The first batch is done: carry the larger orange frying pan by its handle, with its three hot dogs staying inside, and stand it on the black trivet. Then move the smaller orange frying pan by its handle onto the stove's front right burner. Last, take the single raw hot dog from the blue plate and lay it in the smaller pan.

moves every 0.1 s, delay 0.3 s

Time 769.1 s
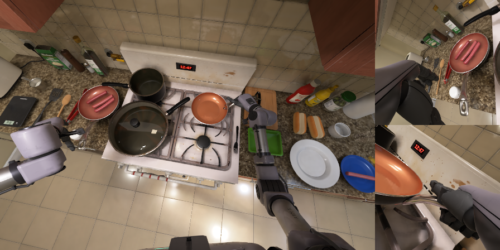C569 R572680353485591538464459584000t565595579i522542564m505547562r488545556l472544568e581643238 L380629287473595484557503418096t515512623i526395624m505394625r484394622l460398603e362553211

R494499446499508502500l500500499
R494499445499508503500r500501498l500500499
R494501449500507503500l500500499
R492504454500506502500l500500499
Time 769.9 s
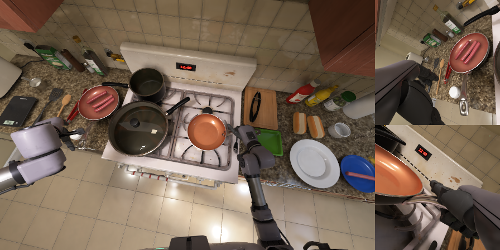C569 R567681309493591541482459589000t565595579i522542563m505546562r488545555l472544566e576647189 L380629287473595484557503418096t515512623i526395624m505394625r484394622l460398603e362552211

R499500499l500500499
R500499500500500503500l500500499
Rl500500499
R500499500500500503500l500500499
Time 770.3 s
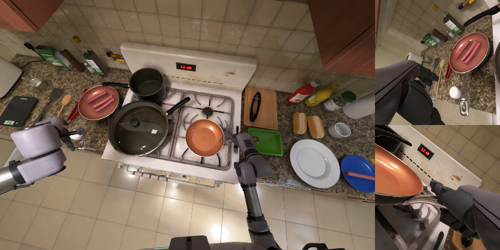C569 R565683302494591540484459590000t565595579i522542563m505546562r488545555l472544565e570645180 L380629287473595484557503418096t515512623i526395624m505394625r484394622l460398603e362552211

R500499500500500503500l500500499
Rl500500499
Rl500500499
Rl500500499
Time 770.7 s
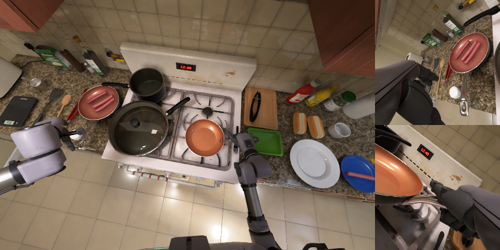C569 R565683302493591540484459590000t565595579i522542563m505546562r488545555l472544564e570645180 L380629287473595484557503418096t515512623i526395624m505394625r484394622l460398603e362552211

Rl500500499
R500499501l500500499
R500500501500500503500l500500499
Rl500500499
Rl500500499
Rl500500499
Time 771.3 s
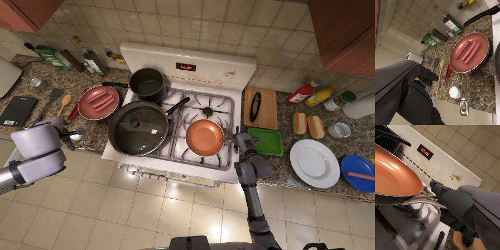C569 R565683302492591540485459590000t565595579i522542563m505546562r488545555l472545562e570645180 L380629287473595484557503418096t515512623i526395624m505394625r484394622l460398603e362552211

R500499500l500500499
R499505500l500500499
R499512500500500501500l500500499
R499513500l500500499
R499511500l500500499
R500508500l500500499
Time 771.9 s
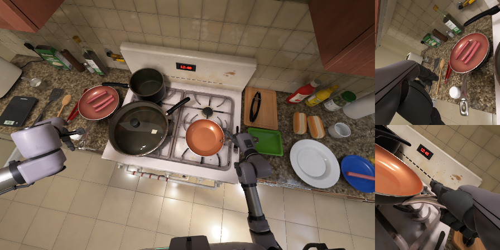C569 R565685302492591540485459590000t565595579i522542563m505546562r488545555l471545561e570645181 L380629287473595484557503418096t515512623i526395624m505394625r484394622l460398603e362552211

R500508500r500501498l500500499
R500504500l500500499
Rm500501497l500500499
Ri500501496l500500499
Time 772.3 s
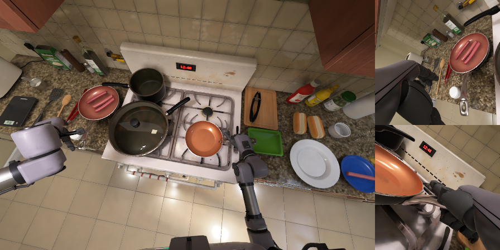C569 R565690302493591540484459590000t565595579i522542563m505546562r488545555l471545560e569645181 L380629287473595484557503418096t515512623i526395624m505394625r484394622l460398603e362552211

Rl500500499
R500501500500500499500i500501497
Ri500503509m500500509r500499510l500500506
Ri501516531m500513535r500509535l499506522
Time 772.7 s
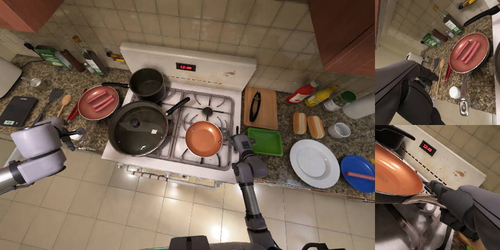C569 R565691302492591540485459590000t565595579i522541563m505546562r488544555l471545559e569645181 L380629287473595484557503418096t515512623i526395624m505394625r484394622l460398603e362552211

Ri502536540m500532546r499525546l497519530
Ri502536531r498534539
Ri502523511l497515511
Ri501510503m500513505l498508504
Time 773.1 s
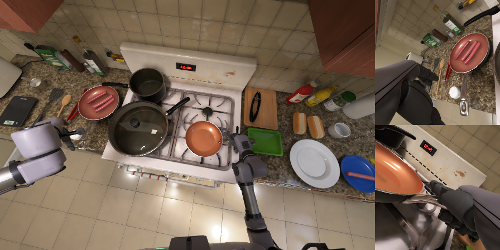C569 R565691302493591540484459590000t565596579i522554592m505555594r488549587l471550579e569645181 L380629287473595484557503418096t515512623i526395624m505394625r484394622l460398603e362552211

Rt499500500m500508503r500505501l499506502
R500499500r500503500l499504501
R500491502t499500501
R500481504
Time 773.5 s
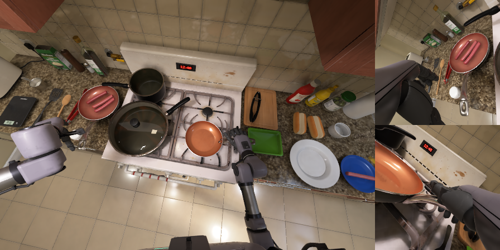C569 R565691302493591540484459590000t565596579i524579604m505580610r486576606l468566590e569645181 L380629287473595484557503418096t515512623i526395624m505394625r484394622l460398603e362552211

R500470504
R502463503
R511459505498500500500t501500499
R523460508497501500500
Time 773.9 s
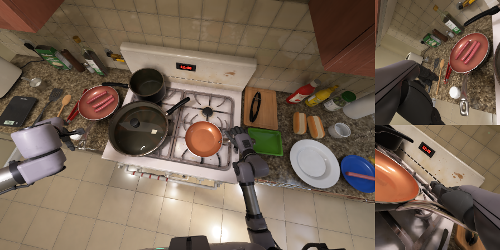C569 R565686303493591540484459590000t564595580i524580605m505584611r486578606l467568591e569645182 L380629287473595484557503418096t515512623i526395624m505394625r484394622l460398603e362552211

R536471512495501499500
R544483514493501499500
R549489516493502499500
R550490516493502499500
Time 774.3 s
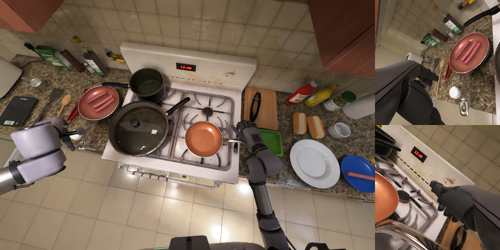C569 R571670305493592538485461591000t565596580i524580605m505584611r486578606l467569591e579644184 L380629287473595484557503418096t515512623i526395624m505394625r484394622l460398603e362553211

R549491516493502499500
R550491516492502499500
R550491516492502498500
R549491516493502498500
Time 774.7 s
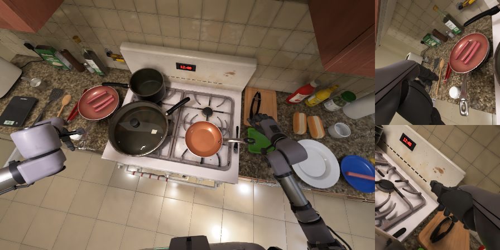C569 R591666312495596528487472595000t565595579i524580605m505584611r486578606l467569591e611632194 L380629287473595484557503418096t515512623i526395624m505394625r484394622l460398603e362553211

R548491516493502499500
R549491516493502499500
R549491515493502499500
R549491515493502498500
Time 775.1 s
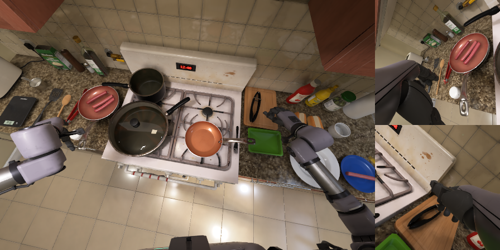C569 R612662318497598517489483598000t565595579i524580605m505584611r486578606l467569591e631612205 L380629287473595484557503418096t515512623i526395624m505394625r484394622l460398603e362553211

R547491515493502498500
R542493514494502499500
R533494511495501499500
R523496507496501499500
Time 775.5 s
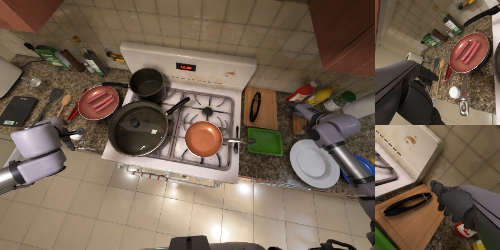C569 R635658325499600506492494599000t565595579i524580605m505584611r486578606l467569591e636603217 L380629287473595484557503418096t515512623i526395624m505394625r484394622l460398603e362552211

R513498504
hold
R501500500
hold
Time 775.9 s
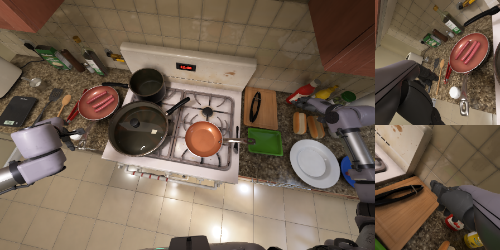C569 R645656328499600500493500600000t565595579i524580605m505584611r486578606l467569591e633605223 L380629287473595484557503418096t515512623i526395624m505394625r484394622l460398603e362552211

hold
Rt507491506i500503506m500501501
Rt511463525i501511516m500506506r500504505l500501503
Rt495432540i502523517m500514510r499512512l498510511
Rt457411539i502521512m500519512r498521514l495525513
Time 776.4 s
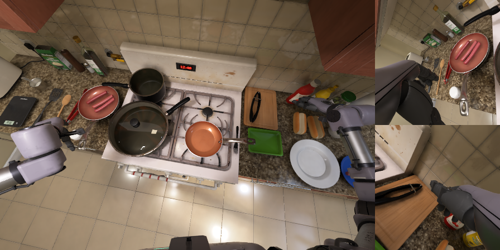C569 R646656328500600500493500600000t565595579i524580605m505584611r486578606l467569591e633606224 L380629287473595484557503418096t515512623i526395624m505394625r484394622l460398603e362552211

Rt446426522i501512504m500513507r499519510l494530508
Rt458455505i500502501r499515504l495523500
Rt481479497i500499500m500503501l498509499
Rt489493498
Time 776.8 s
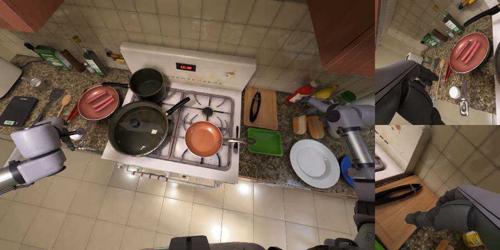C569 R645656328500600500493500600082t539508626i526606624m505603624r485599620l462593605e633606224 L380629287473595484557503418096t515512623i526395624m505394625r484394622l460398603e362552211

Rt493497499i500501500
B498497498
B495488493
B489477486
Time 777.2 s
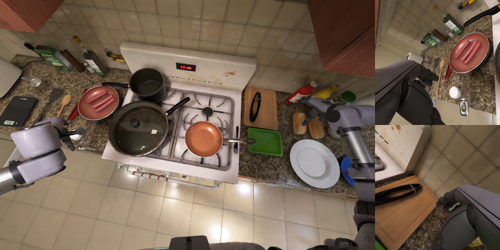C569 R645656328500600500493500600096t518488623i526605624m505606625r484606621l460602603e633606224 L380629287473595484557503418096t515512623i526395624m505394625r484394622l460398603e362552211

B484465480
B479456475
B475448470
B472443467
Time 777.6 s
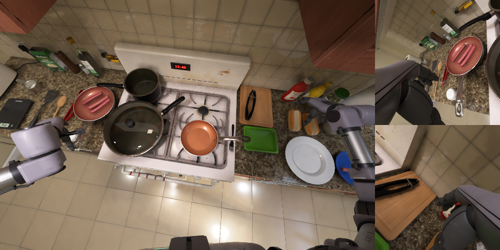C569 R645656329500600500493500600096t515488623i526606624m505606625r484606621l460602603e631606226 L380629287473595484557503418096t515512623i526395624m505394625r484394622l460398603e361553210

B470439465
B470439465
B470440465
B472443466
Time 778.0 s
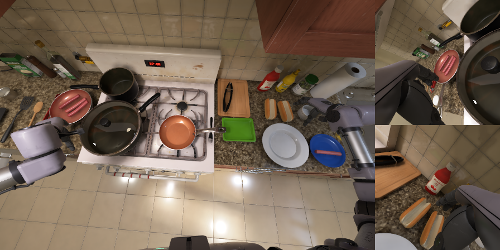C569 R646656328500600500493500600096t515488623i526606624m505606625r484606621l460602603e629606227 L381629287473595484557503418096t515512623i526395624m505394625r484394622l460398603e359552210

B475450470
B479456474
B484465480
B489476486
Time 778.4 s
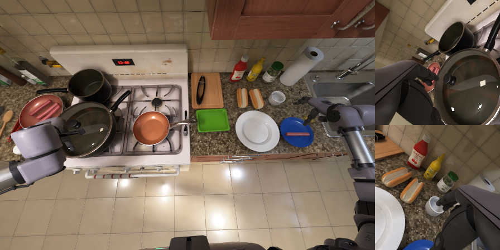C569 R646656329500600500493500600096t515488623i526606624m505606625r484606621l460602603e633606224 L381629287473595484557503418096t515512623i526395624m505394625r484394622l460398603e362552211

B494489493
hold
hold
hold
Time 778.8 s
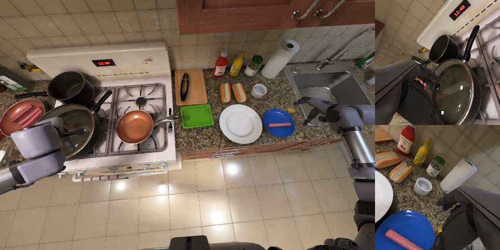C569 R646656329500600500493500600096t515488623i526606624m505606625r484606621l460602603e632606225 L381629287473595484557503418096t515512623i526395624m505394625r484394622l460398603e362552211

hold
hold
R500502500t500501500r500499500
R500510501t500504501i500497501m500496500r500495500l500498501
